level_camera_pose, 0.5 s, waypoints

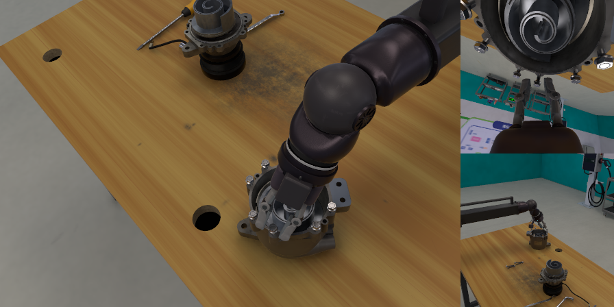R -6 500 239, -40 87 -29, 87 25 -43, 22. Camera 628, -11 81 58, 99 13 0
R498625310460587471587525457022

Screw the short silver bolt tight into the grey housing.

R498625310460587471574549545022
